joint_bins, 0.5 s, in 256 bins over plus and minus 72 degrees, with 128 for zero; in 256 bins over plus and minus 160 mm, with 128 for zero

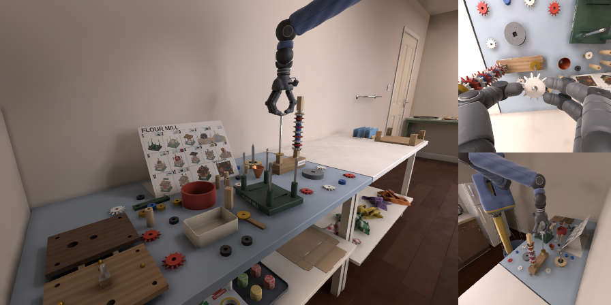R joints 52 126 -82 103 -62 14 55, 152 -941 298, -1 -1 -100, 96 29 -1, 36, tips 0 -32 159, 15 26 160, -15 26 160. Torso joints 798. Base. Camera 608 9 376, -19 -95 -25, -98 20 -1

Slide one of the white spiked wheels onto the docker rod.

135 133 121 137 140 115 130 36 128 128 128 128 128 128 128 128 128 127 128 128 128
